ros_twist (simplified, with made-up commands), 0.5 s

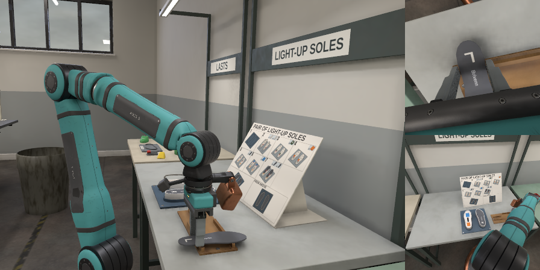R 166 -341 32, 0 0 -100, 39 92 0, 47. Camera -291 -914 398, 62 77 -15, 78 -63 2

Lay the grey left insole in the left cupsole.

twist: {linear: {x: 0.004, y: 0.009, z: 0.054}, angular: {x: 0.00, y: 0.00, z: 0.00}}
gripper: {position: 0.040}
